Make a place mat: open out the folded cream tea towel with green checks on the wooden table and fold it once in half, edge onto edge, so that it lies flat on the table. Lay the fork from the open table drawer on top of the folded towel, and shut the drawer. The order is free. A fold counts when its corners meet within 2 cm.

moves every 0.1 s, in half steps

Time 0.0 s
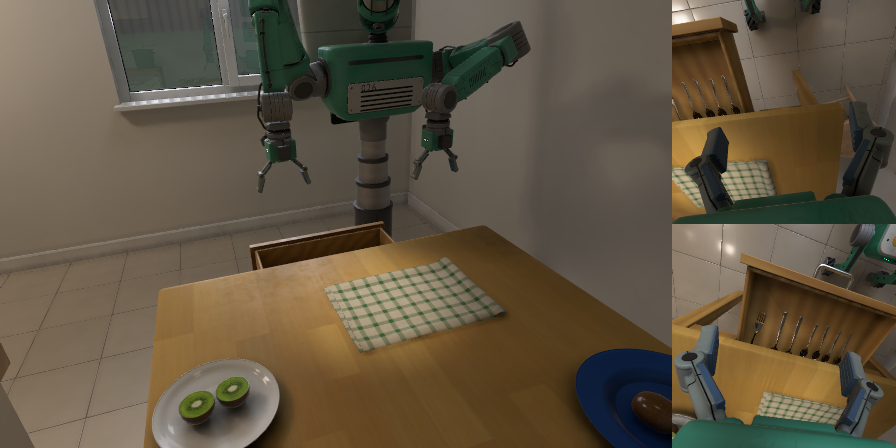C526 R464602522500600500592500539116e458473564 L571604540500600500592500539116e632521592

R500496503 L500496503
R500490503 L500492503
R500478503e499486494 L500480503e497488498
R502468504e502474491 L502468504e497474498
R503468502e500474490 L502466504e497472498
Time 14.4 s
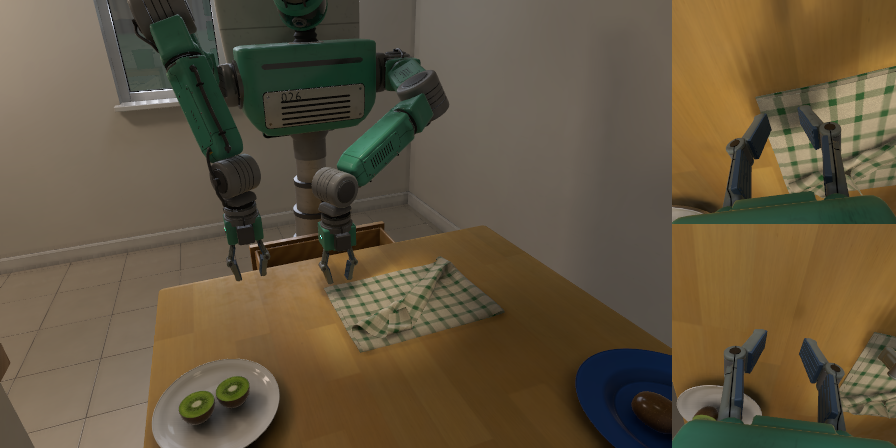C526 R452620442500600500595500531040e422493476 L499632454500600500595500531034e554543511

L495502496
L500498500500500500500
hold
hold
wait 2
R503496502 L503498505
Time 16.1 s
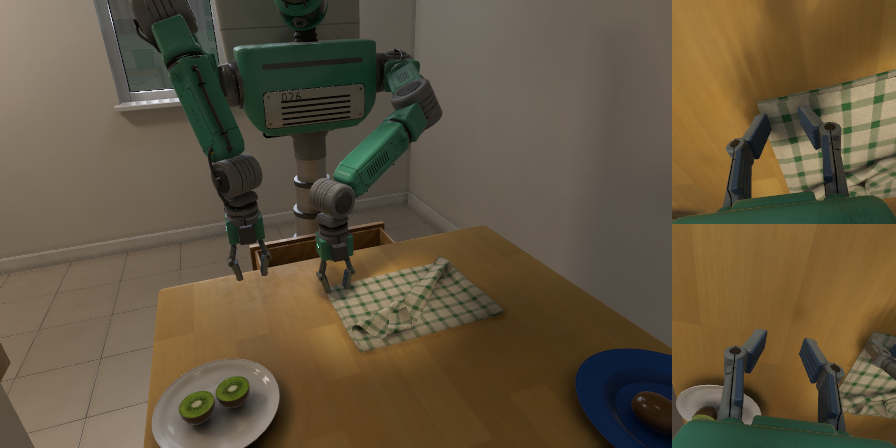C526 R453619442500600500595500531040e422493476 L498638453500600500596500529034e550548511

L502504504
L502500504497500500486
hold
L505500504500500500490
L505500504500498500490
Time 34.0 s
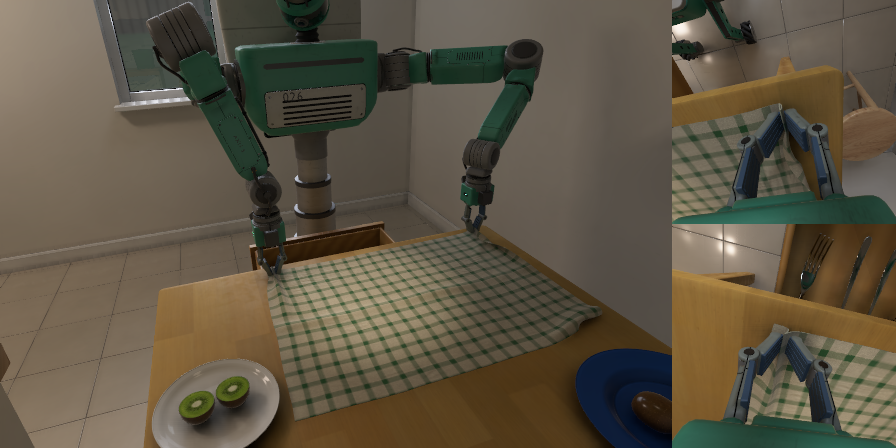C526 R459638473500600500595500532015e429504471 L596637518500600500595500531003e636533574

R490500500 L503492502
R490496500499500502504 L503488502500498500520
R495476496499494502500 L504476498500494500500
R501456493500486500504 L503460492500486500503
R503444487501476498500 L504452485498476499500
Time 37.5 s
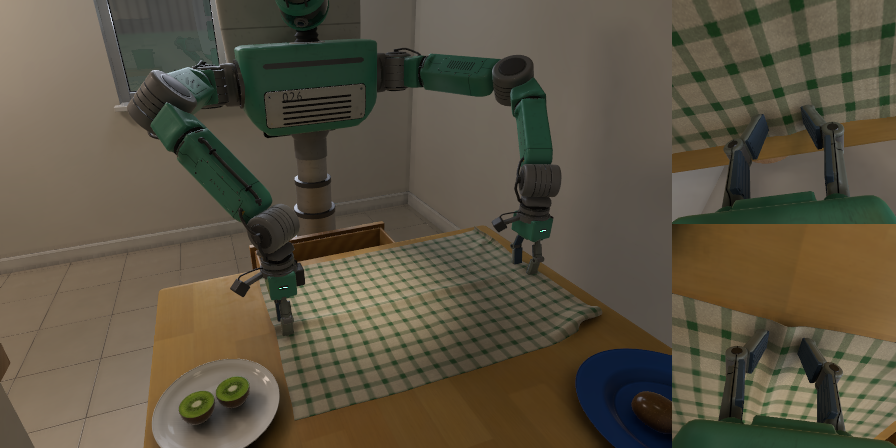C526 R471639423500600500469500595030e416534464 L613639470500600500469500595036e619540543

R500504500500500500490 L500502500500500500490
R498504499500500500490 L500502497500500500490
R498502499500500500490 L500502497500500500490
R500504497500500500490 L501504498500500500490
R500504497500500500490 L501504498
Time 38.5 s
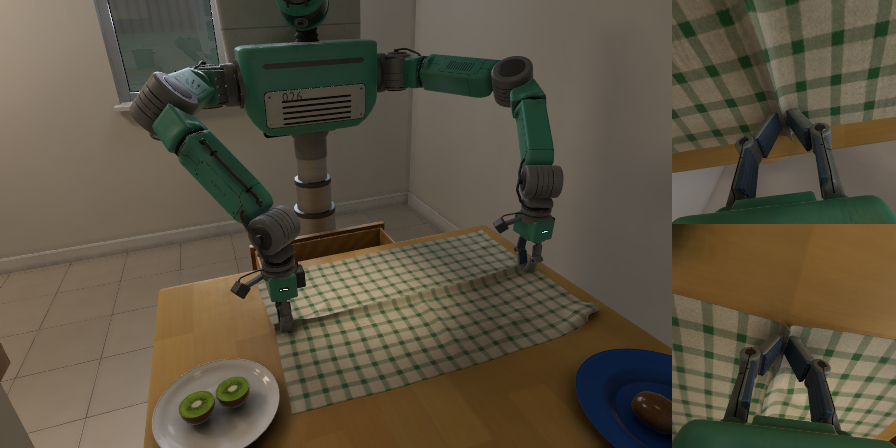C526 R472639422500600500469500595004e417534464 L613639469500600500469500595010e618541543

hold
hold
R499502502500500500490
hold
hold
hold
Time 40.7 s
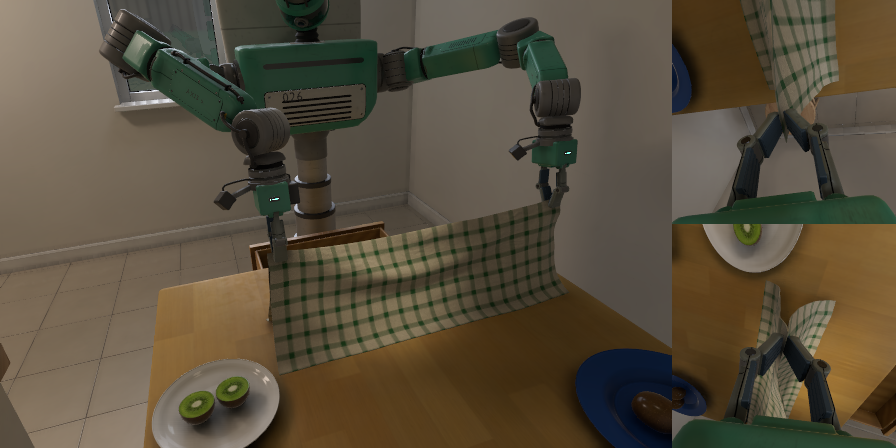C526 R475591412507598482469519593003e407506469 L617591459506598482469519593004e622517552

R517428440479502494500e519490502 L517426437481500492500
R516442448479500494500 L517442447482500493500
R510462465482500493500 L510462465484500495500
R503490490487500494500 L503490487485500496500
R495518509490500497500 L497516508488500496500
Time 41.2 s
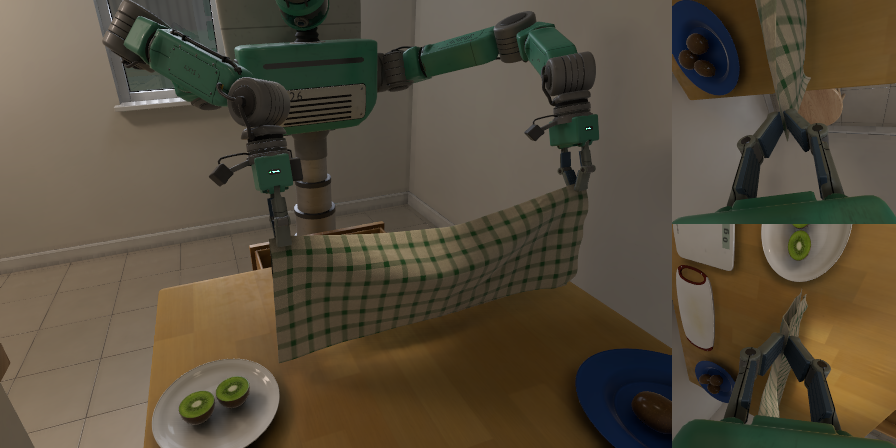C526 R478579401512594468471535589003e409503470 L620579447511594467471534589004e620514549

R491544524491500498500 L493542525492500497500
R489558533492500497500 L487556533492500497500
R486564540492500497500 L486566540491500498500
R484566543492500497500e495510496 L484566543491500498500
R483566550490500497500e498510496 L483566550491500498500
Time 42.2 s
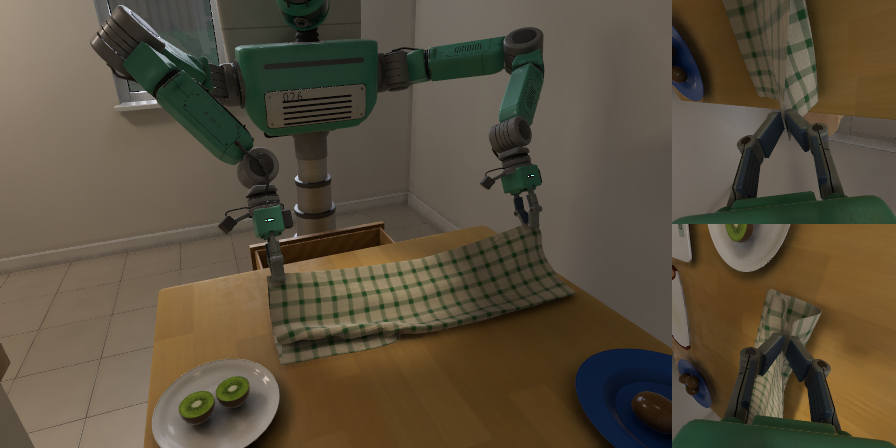C526 R470614427517585451473552581003e402507469 L612614474517585451473552581004e633526569

R472562583489500494500e467568484 L470562583490500497500
R474556581492500497500e477564487 L472556580492500497500
R473552578e487562490 L472550580
R473550578 L472546580
R472544577 L473544578
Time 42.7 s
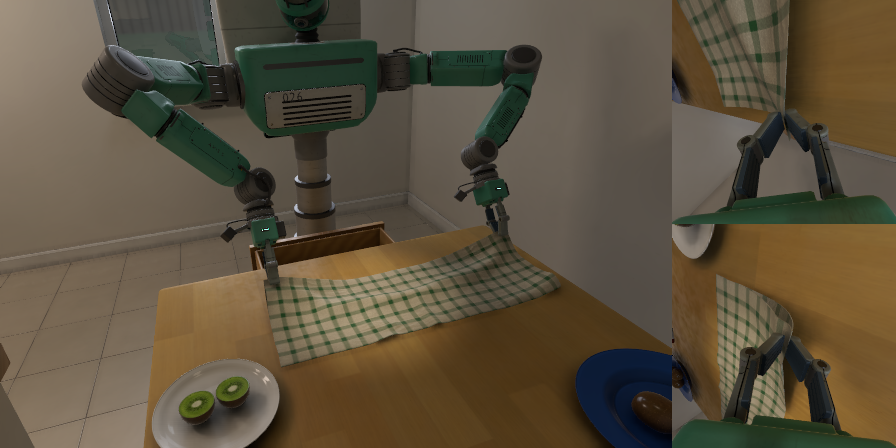C526 R463630449519582446474557578003e396523466 L605629495518582446474557578004e638538581

R473542576 L474540574
R478532559 L480530558
R486520540 L485520542
R492508519 L493508522
R497502508
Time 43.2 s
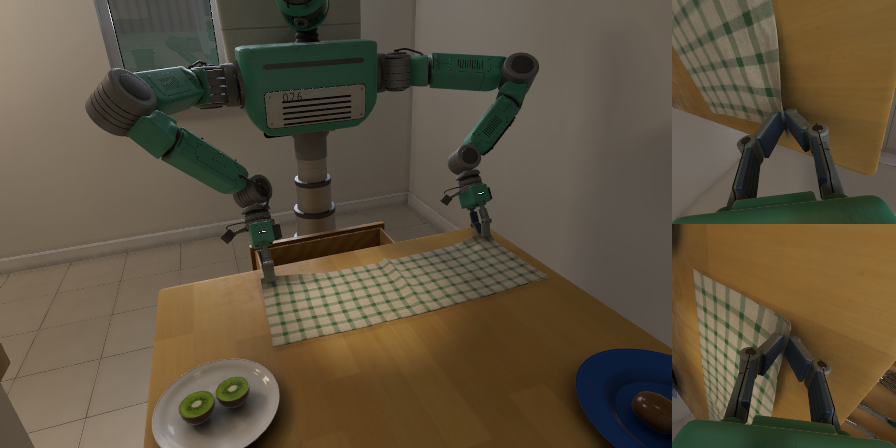C526 R458637462519582446474557578003e395532465 L600637509518582446474557578004e639543587

hold
hold
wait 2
R496492502498502499522 L497492500498500499522
R498486503 L498488503
R496484505 L496486505
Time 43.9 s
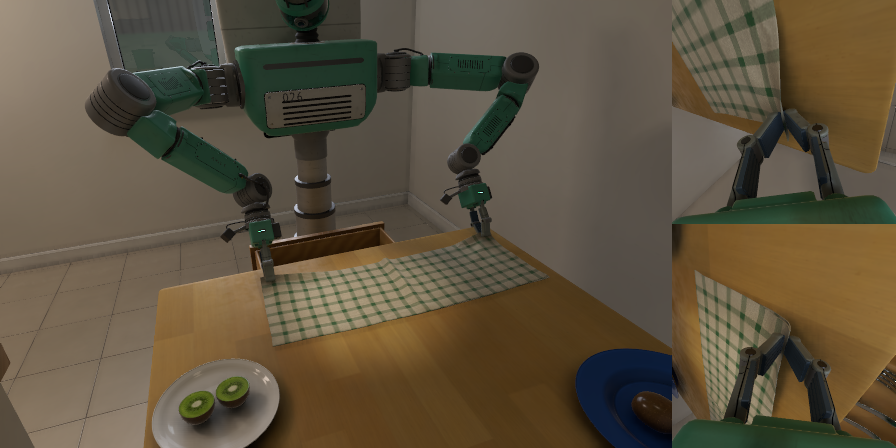C526 R458636463518582446475557578003e395532465 L600636509518582446474557578004e639542587

R496486505 L498486506
R495488506 L497486508
R497486508500500500504 L495486509500502500500
R494478513507504501500 L493480515507508498500
R493466518516510500503 L490470523515514497504
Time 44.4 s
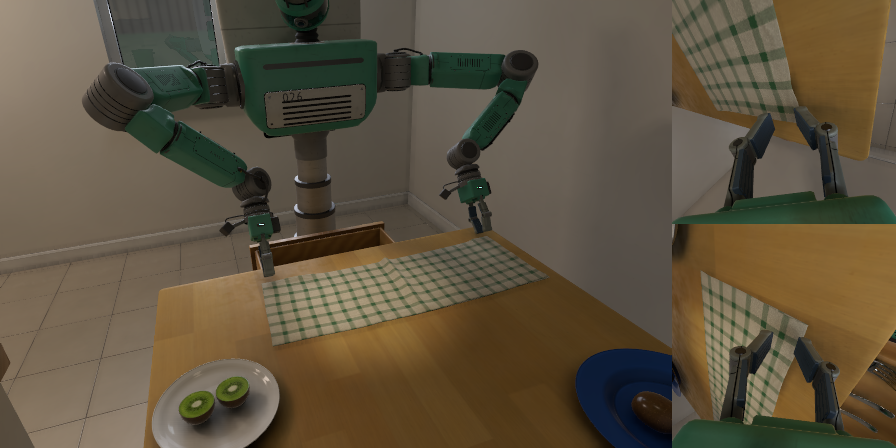C526 R458633464518583447476556579028e394529466 L600633511517583447477556579026e639541590

R490456523527518498500 L489460530527520496500
R488452528534526496500 L488456534535526495500e499458504
R487458533535532495500 L486454530537530496500
R490468535531536494500 L488456524532530498500
R493486541525542492500 L493460512527528498500
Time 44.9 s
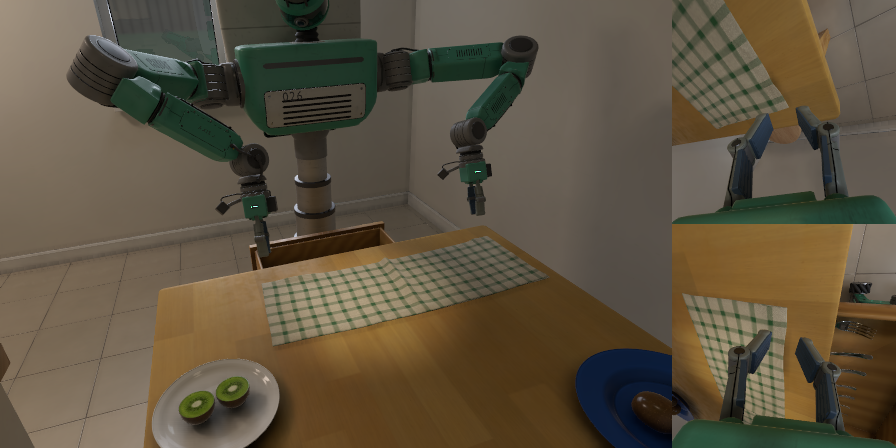C526 R455622472511594468499533595031e387517469 L597623519510594468499533595030e639530592

R498500547519550489500 L498464503521524499503
R505510555517560488500 L500466497518522499500
R511514560517568485500e509554489 L500468497518522499500
R515518565514570486500e516564487 L501468496517520501500
R516520564511570486500 L501470496514518501500
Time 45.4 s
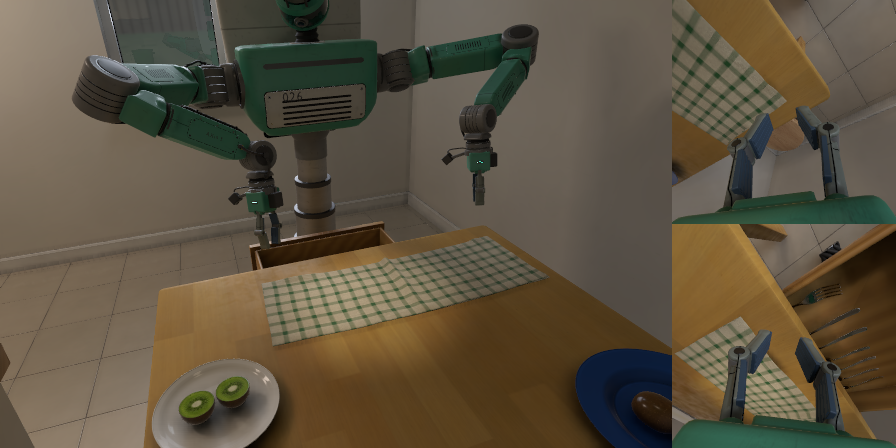C526 R457625486507597478553515583031e389528467 L597614518505598483519516597030e638523589

R516520556508562486500 L499472494513518500500
R513524548507554488500 L500478497510514500500
R509528537503542490500 L500482497507510501500
R506534531499534492500 L498488499506506499500
R504542527496530492500 L497492500503504500500
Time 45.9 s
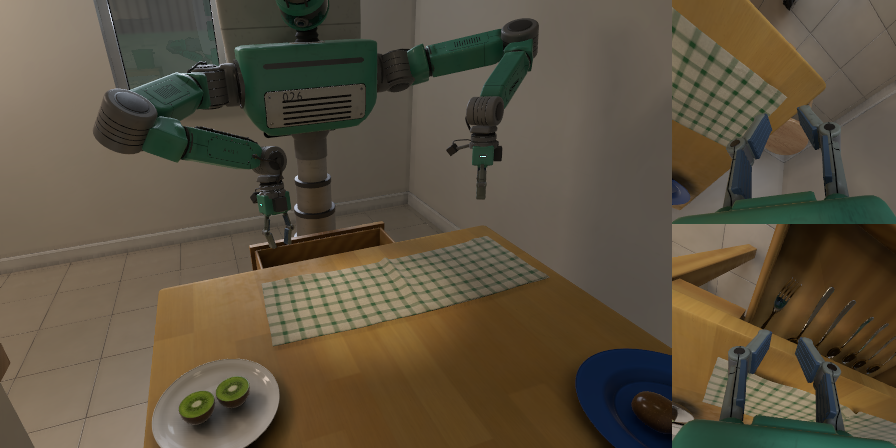C526 R461633498507598479586505551031e395543465 L598610517503600491530508595033e637519587

R504548524496526492500
R502548520496522492500e508566509
R502544517496520492500
R500534513495514493500
R500522510495508496500
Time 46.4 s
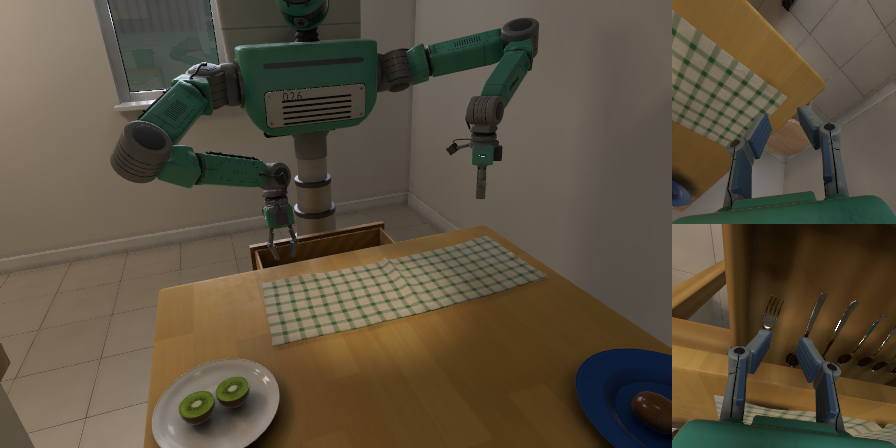C526 R462645503508596474594501533031e398559467 L598609517503600491531507595033e637519587

hold
R499502502
hold
R497498500
R497498500500500500496
R497502495498502499500
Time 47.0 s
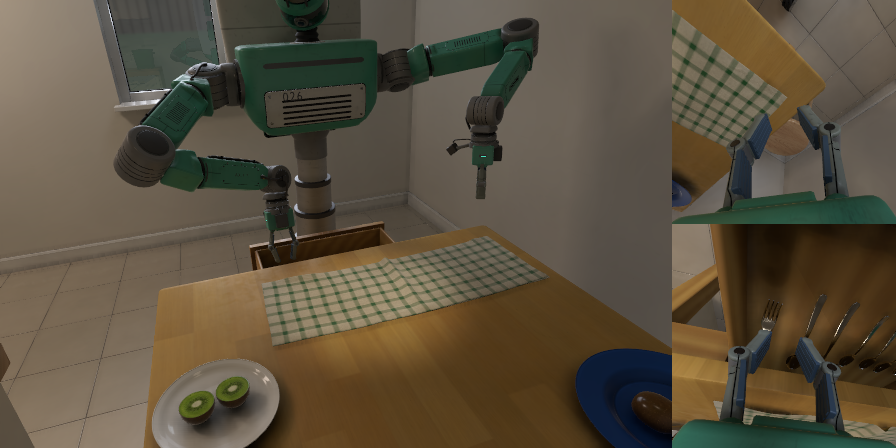C526 R462646503508596473595500531031e399561467 L598609517503600491531507595033e637519586

R494510485497506498485
R493520474496508499500
R491526467494510498481
R491532463492512497500
R491534463491512498495
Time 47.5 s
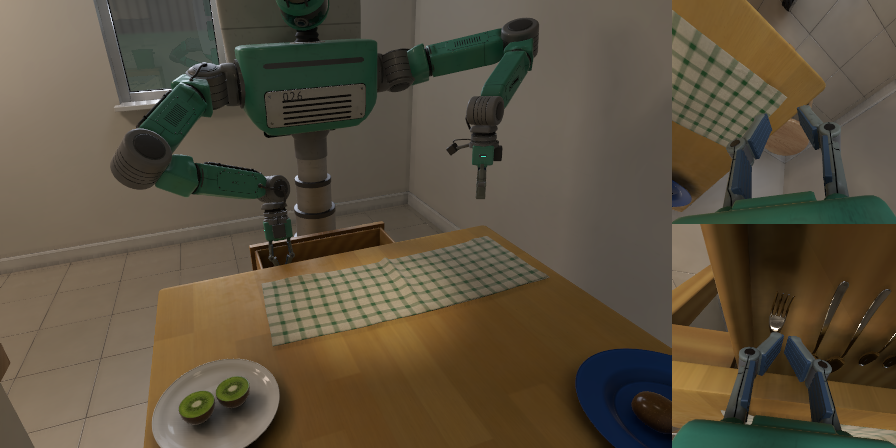C526 R461653496508595468597500524006e396563469 L598609517503600491531507595033e637519586

R493534467491510498500
R496530476492506497500
R498528486494502498500
R499526492496500499500
R499522494496500499500
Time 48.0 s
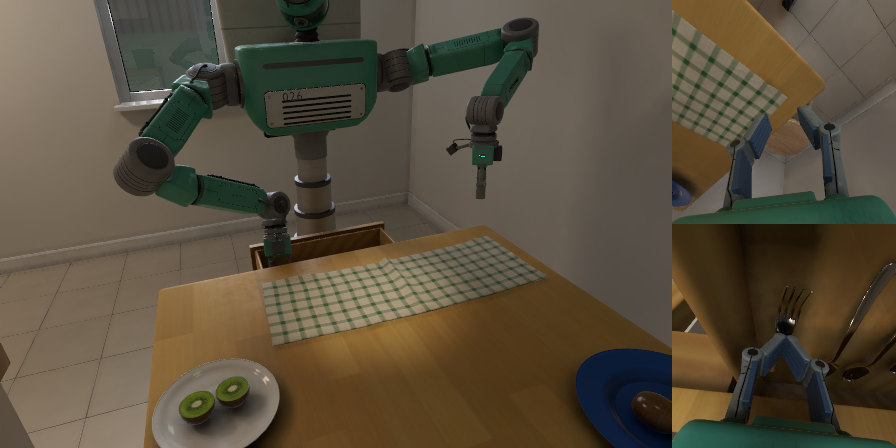C526 R460661490507592462598500519000e396568470 L598609517503600491531507595033e637519587

R500518497
R498514499
R497508500
R498504503
hold
hold
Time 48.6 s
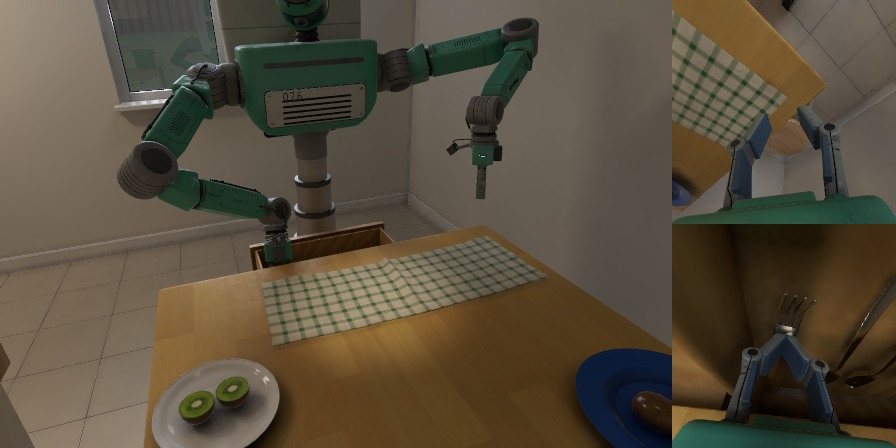C526 R460664489508592461598500519000e397570471 L598609517503600491531507595033e637519586

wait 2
R496506505
R497506508
R496506512
R495506519504500501500
R494506526509498502500
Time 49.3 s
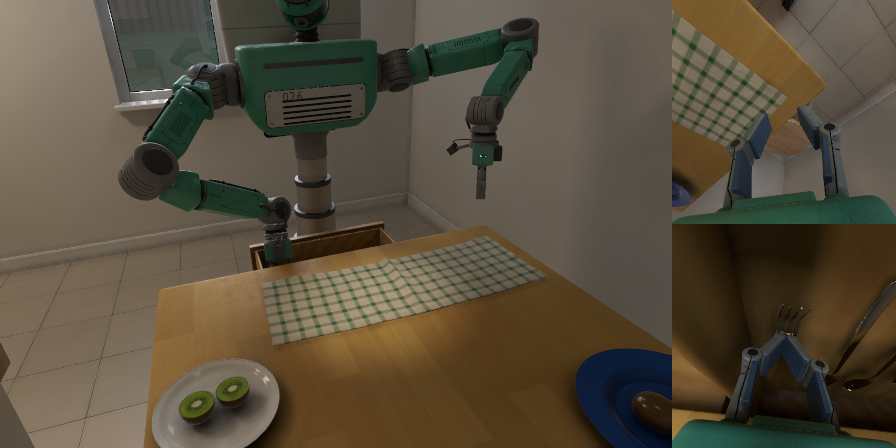C526 R460665492507592462598500519000e397570471 L598609517503600491531507595033e637519586

R495504535510496503500
R495504542513496503500
R494508549516496502500
R493510551517494504500
R492510555519494505500
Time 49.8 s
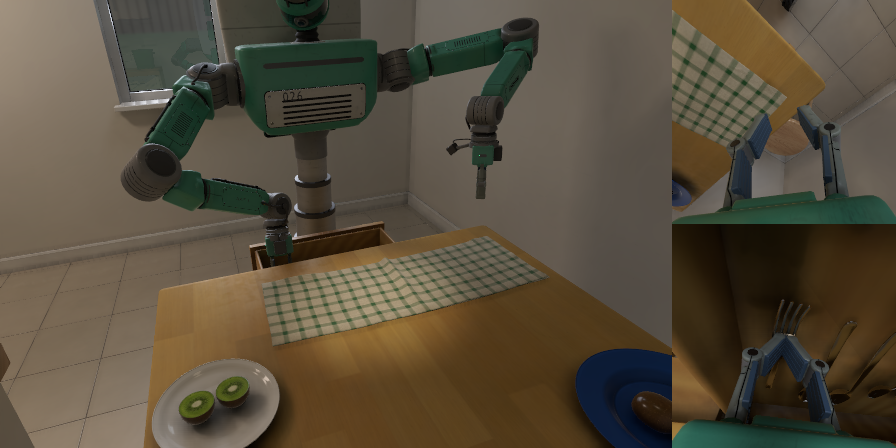C526 R460665502506596473597500523000e398571471 L598609517503600491531507595033e637518586

R490510554519494505500
R491510549517494504500
R492510542515496504500
R492510532513498503500
R494508521509498502500
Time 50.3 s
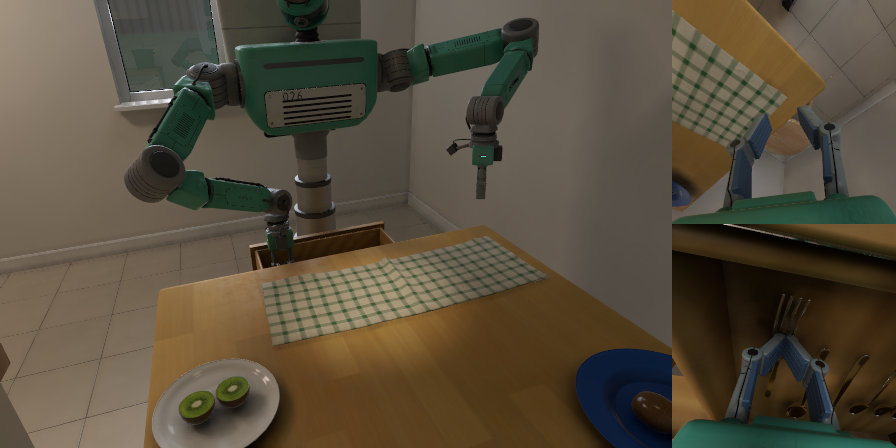C526 R459665511505598483596500526000e400572471 L598609517503600491531507595033e637518586

R494508513
hold
hold
R496494502502500501510
R495490503503500500509
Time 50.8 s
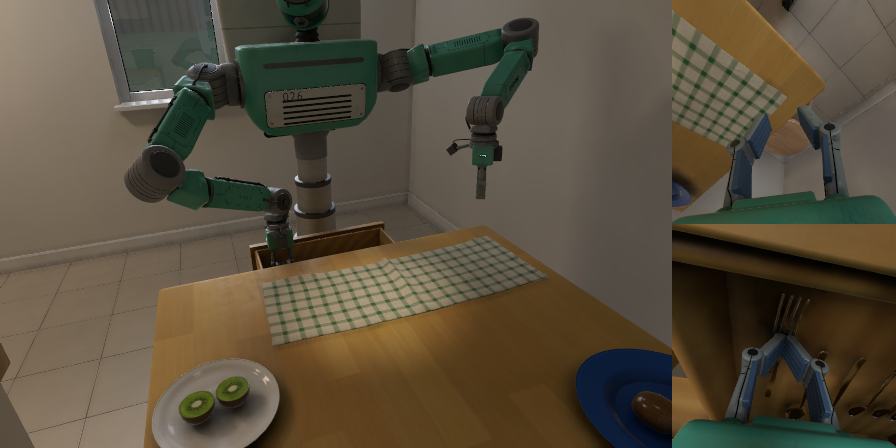C526 R459664512504599484596500527000e400572471 L598609517503600491531507595033e637519586

R497482500
R500478497500498500519
R504480483497498500500
R508488468496500499509
R511494450492500497500
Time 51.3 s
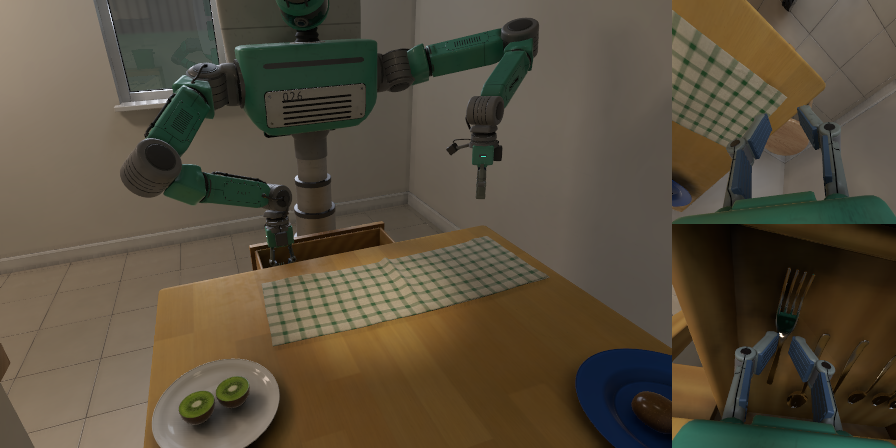C526 R460661507505598482596500528021e400568469 L598609517503600491531507595033e637518586

R512496443490500497510
R511496450491500498500
R510496462494500498500
R505496481
hold
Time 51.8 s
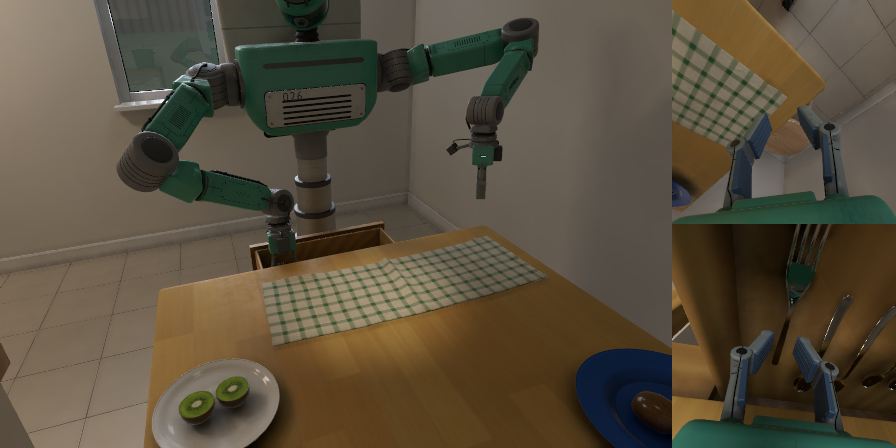C526 R463660497507597477596500528025e399564468 L598609517503600491531507595033e637519586

hold
hold
R498500499497500500500
R501504493496500499500
R500506490494500498500
R500508490494500498500
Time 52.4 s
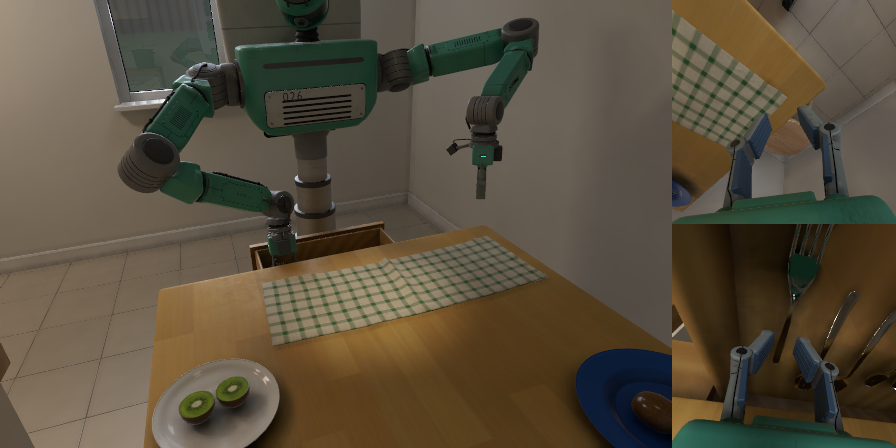C526 R463662495507596474596500528025e400565468 L598609517503600491531507595033e637519586

R501514493
R499520494
R500518497
R500510500
hold
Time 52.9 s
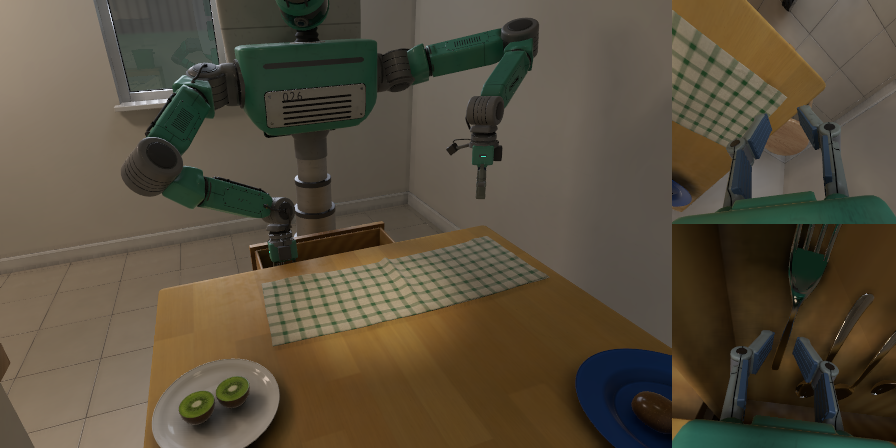C526 R463666494508596473596500528025e401567469 L598609517503600491531507595033e637518586

R499500502500500500490
R497500500500500500490
R497500500500500500490
hold
hold
R497500500500500500485
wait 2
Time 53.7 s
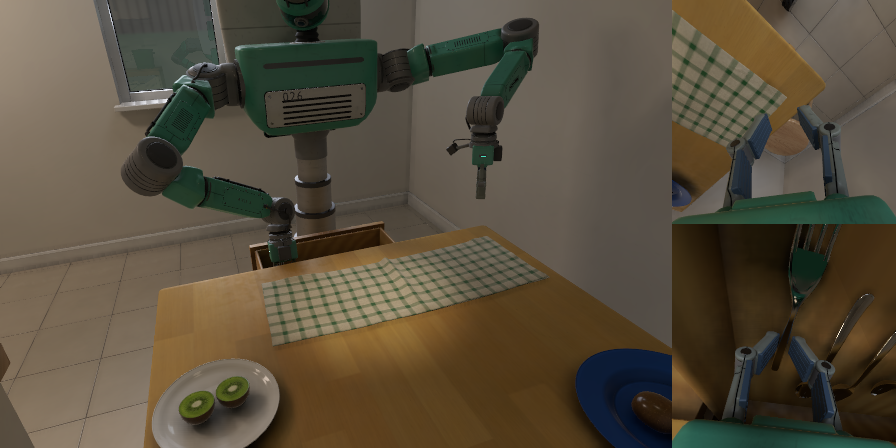C526 R463666494508596473596500528015e400567469 L598609517503600491531507595033e637518586

hold
hold
hold
R499498502
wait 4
R499500502
hold
hold
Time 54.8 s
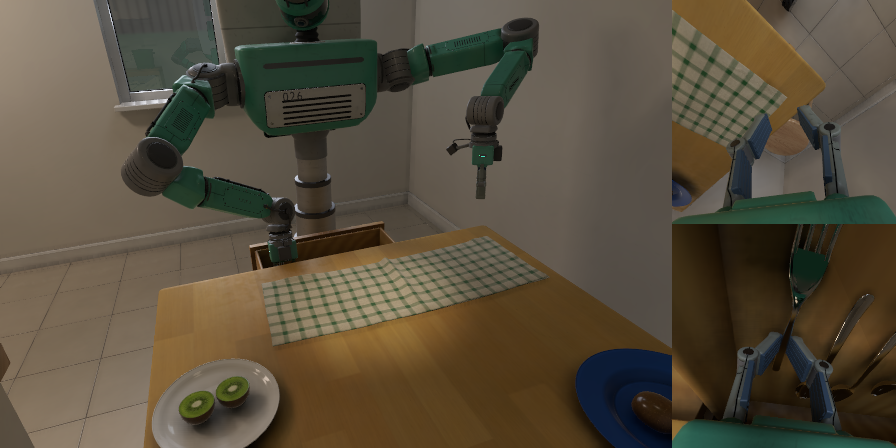C526 R463666494508596473596500528009e401567469 L598609517503600491531507595033e637518586

R499490502502500501500
R499480502504500501500
R500468500509500502500
R498464499513500503500
R498462503517500504500e488466493
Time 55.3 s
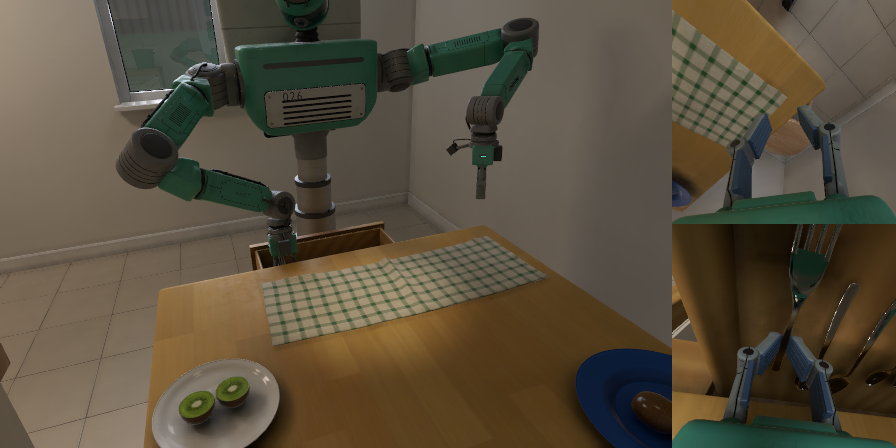C526 R464659494506598481596500528009e400562468 L598609517503600491531507595033e637519586

R497464508519500505500
R498466512521500506500
R496468517519498505500
R492468529513492506500
R487468538508484503500
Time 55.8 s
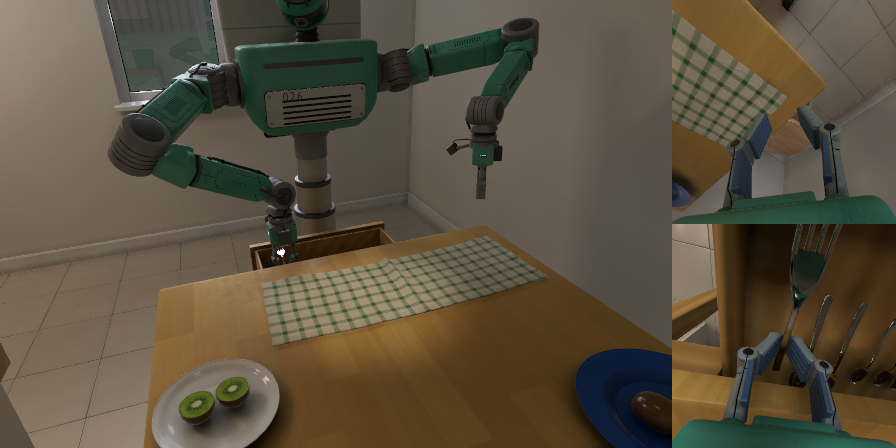C526 R463651499501600496595500532009e398554466 L598609517503600491531507595033e637519587

R488468541506474502500
R491466537504466501500
R501460524500458500500
R507452511498454499500e515458494
R510446503497448498500
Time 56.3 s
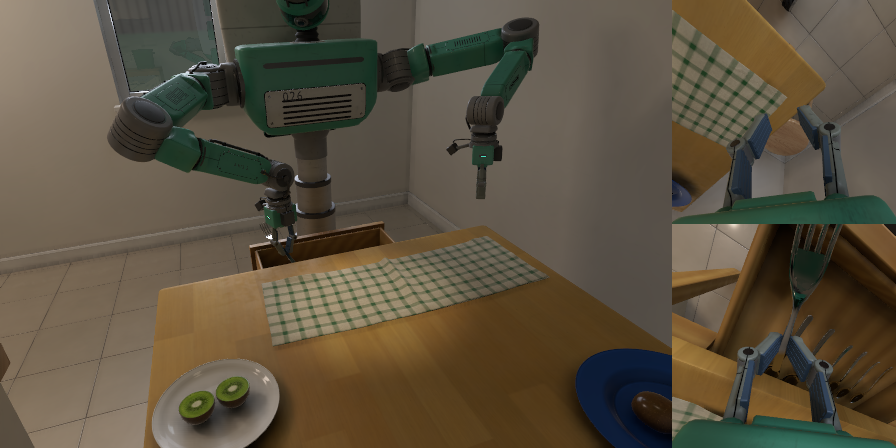C526 R463641505502600497578500563009e401546464 L598609517503600491531507595033e637518586

R513444500495442496500
R514444498495440493500
R519448495495440493500
R528452481496438492500e506442505
R539456467496438492500
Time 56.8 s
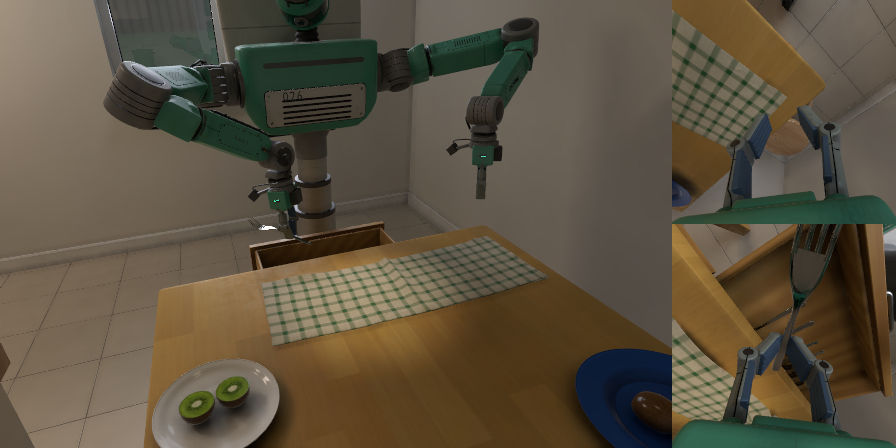C526 R469627502511599497532500595009e404529464 L598610517503600491531507595033e637518586

R548464449497442490500
R558474436497448488500
R566488430499458489500e519478502
R573498425499466489500e531496499
R580506415499472492500e541512497
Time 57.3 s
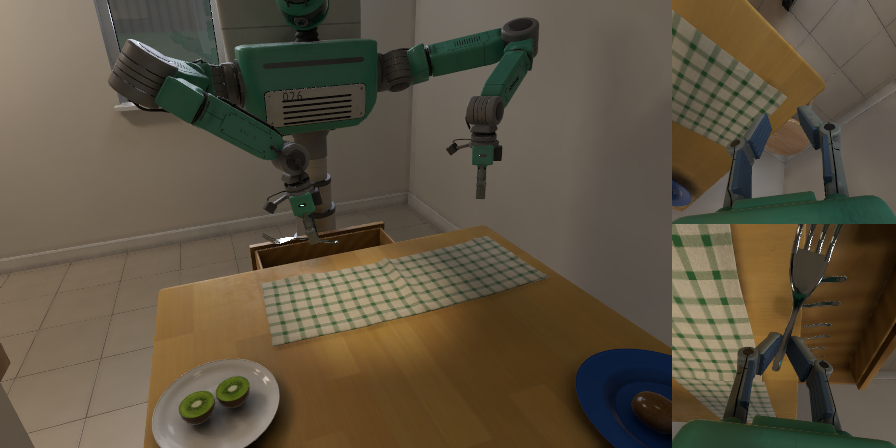C526 R487624484520598502492500600009e409520465 L598609517503600491531507595033e637518586

R587508410499474492500e545528495
R589512410501476493500e546546493
R587514410501478493500e548556495
R578518419501482493500e548562497
R568520431499486494500e550558501
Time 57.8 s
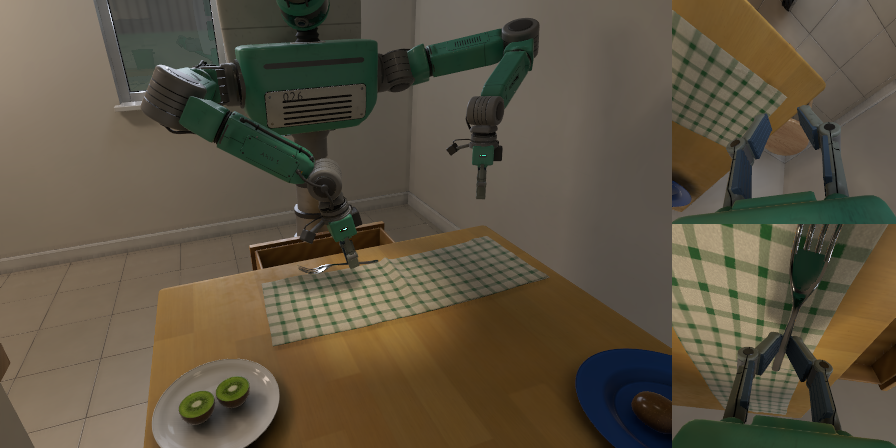C526 R510628461525597508473499596009e422531464 L598609517503600491531507595033e637519587

R550520450498490496500e542554502
R531520468500494497500e530544504
R511524486
R501524498
R496520502
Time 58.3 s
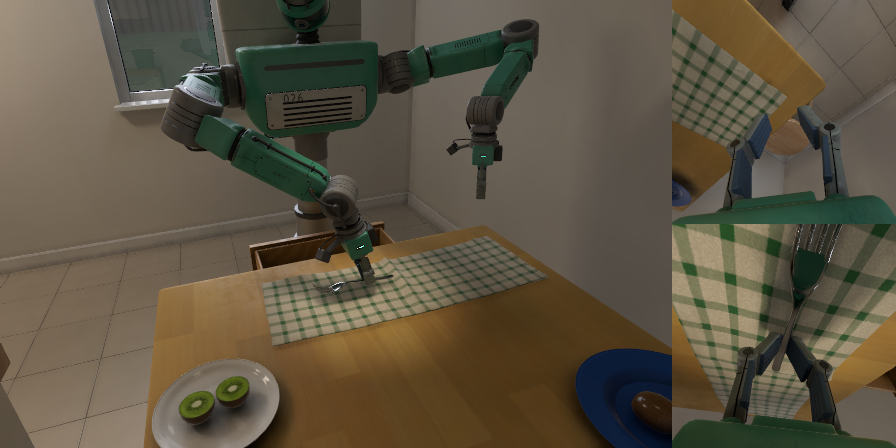C526 R516635455526596509469500595009e428540465 L598609517503600491531507595033e637519587

R496520502
R497512500
R497506500
hold
R498498503
hold
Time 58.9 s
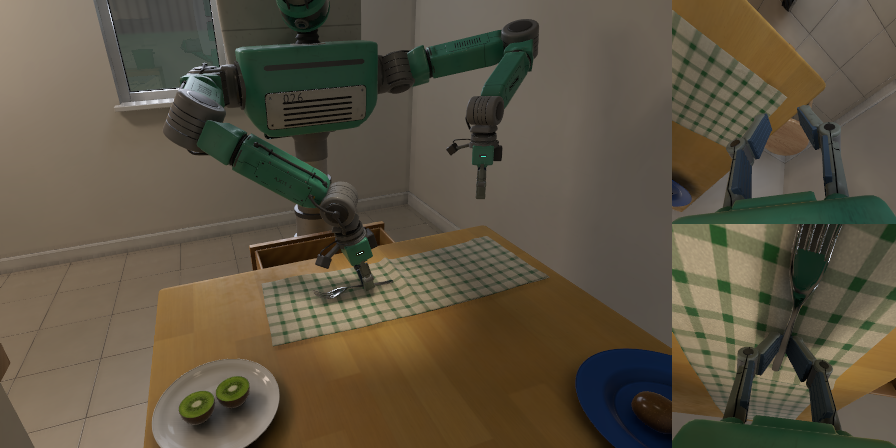C526 R516637455526596509469500595009e429543465 L598609517503600491531507595033e637519587

hold
hold
hold
hold
R496496502
hold
hold
hold
R499496502500500500517
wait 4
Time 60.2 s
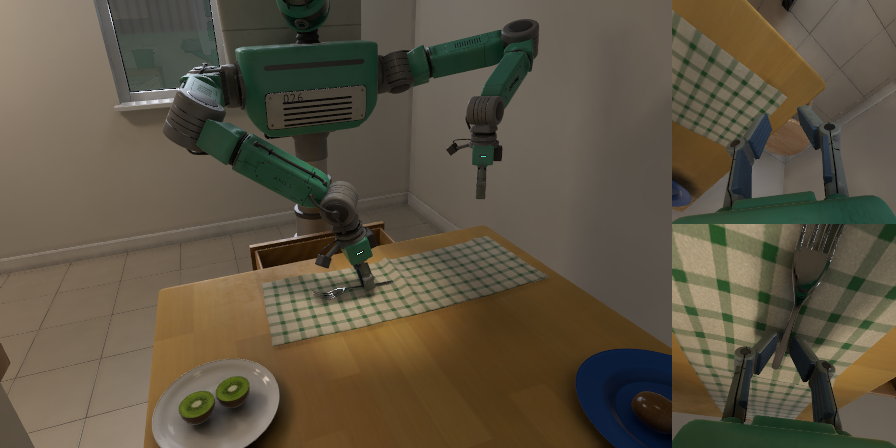C526 R516637455526596509469500595026e429542465 L598609517503600491531507595033e637519587

hold
hold
hold
R496490502
R496474505
R495456506
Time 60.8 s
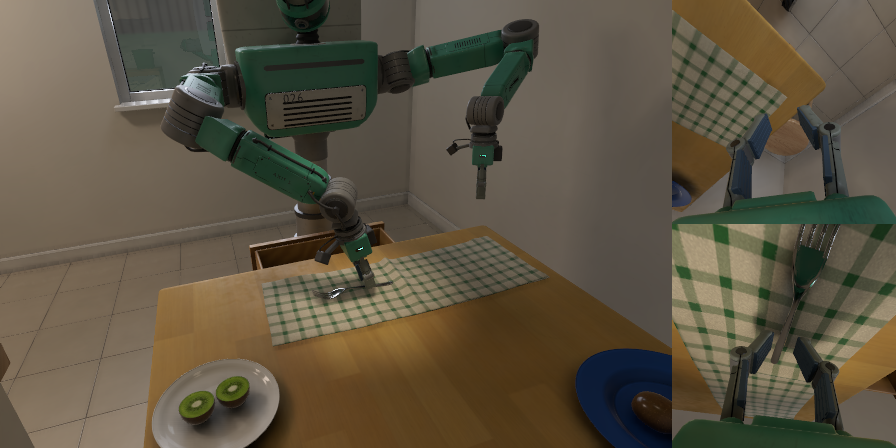C526 R516634455526596509469500595026e429541465 L598609517503600491531507595033e637519587

R495438509
R495436509
R497448508e487476500
R496466505
hold
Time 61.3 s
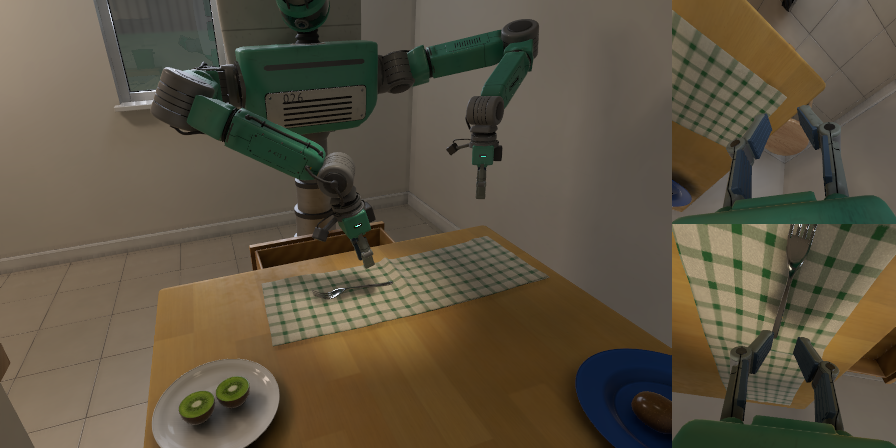C526 R515622456526596508469500595026e425532465 L598609517503600491531507595033e637519587

hold
R498498503
hold
B497500500
B486500500
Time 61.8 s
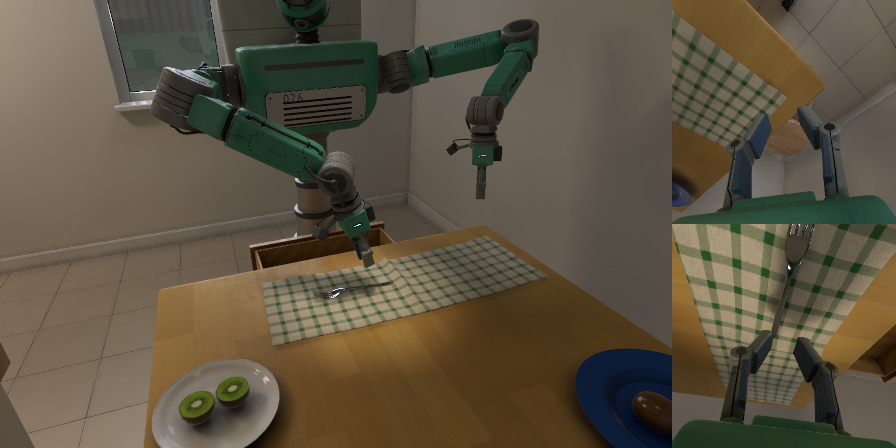C526 R515622457526596509469500595026e425532465 L597610518503600492531507595033e637519587

B472500500
B458500500
B448500500
R496496502498500499500 B441500500
B440500500
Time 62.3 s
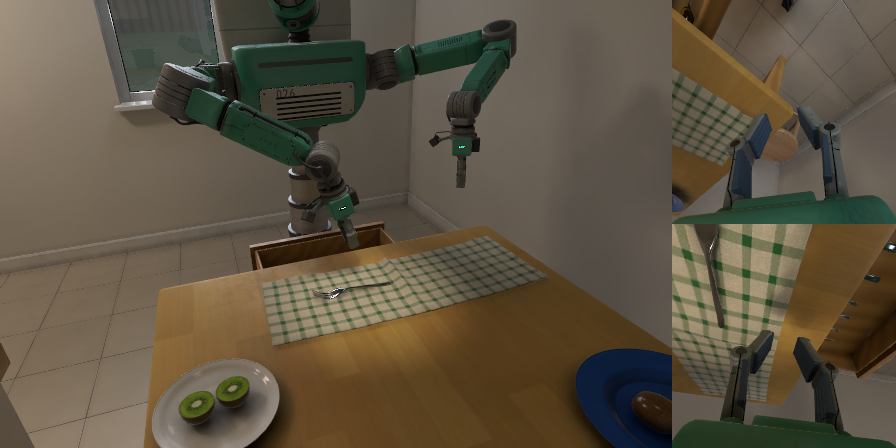C526 R506622481526596508469500595026e418532486 L589609542503600491531507595033e629519609

B442500500
B449500500
B459500500
B473500500
B488500500
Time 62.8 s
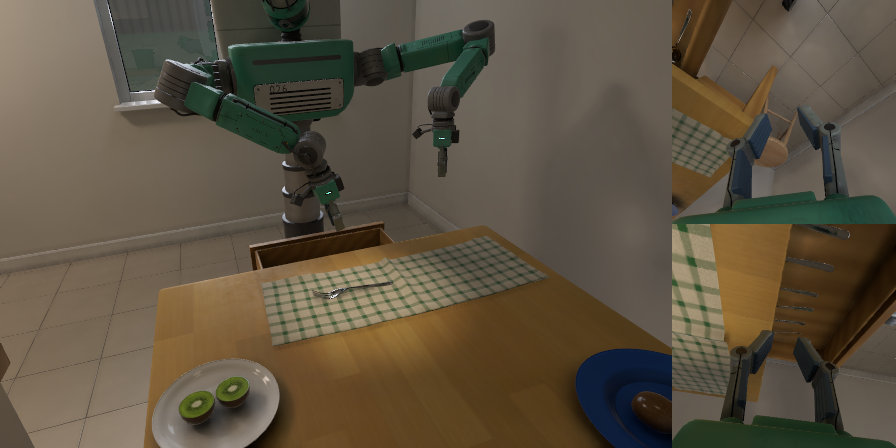C526 R499622502527596508469501595026e410532509 L582609563503600491531508595033e621519632

R500500497
hold
hold
hold
hold
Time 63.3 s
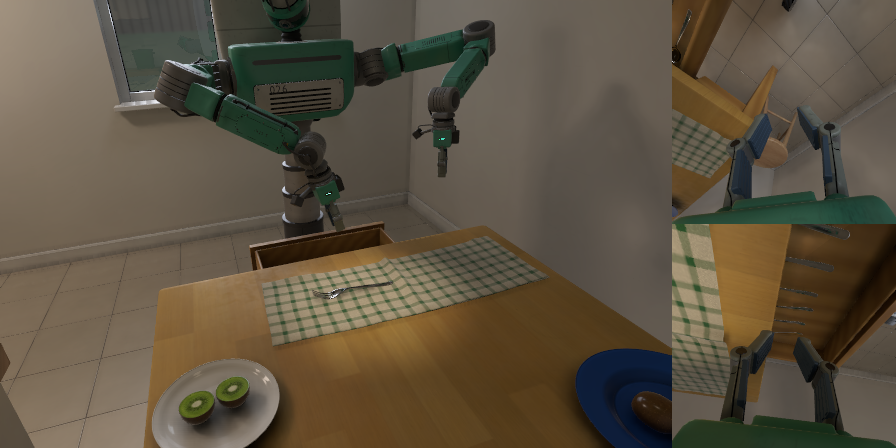C526 R499622502526596508469500595026e410532510 L582609562503600491531507595033e621519632

hold
hold
hold
R482500516500510503497
R464504533499524507491
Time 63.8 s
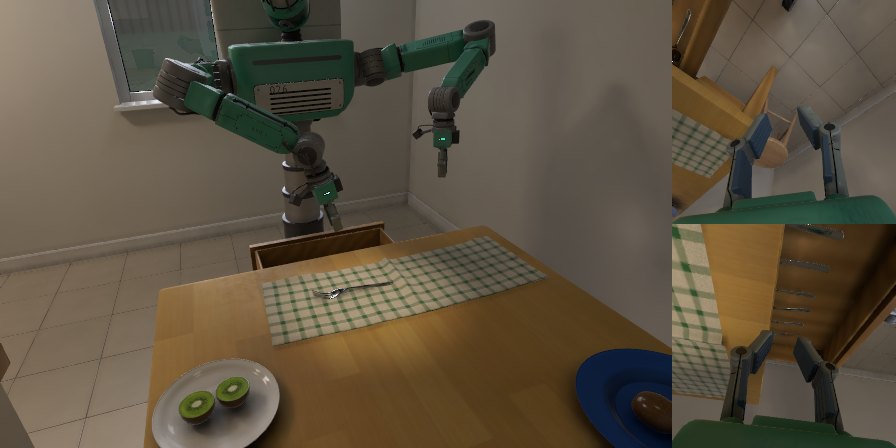C526 R497622504525596507474499597026e409531510 L582609562503600491531507595033e621519632

R440508552496542512500e491450505
R422512569494558513483e500438510
R415516575493564512500e506442512
R417516575491564511500e502470507
R419518573493566509500e491506498
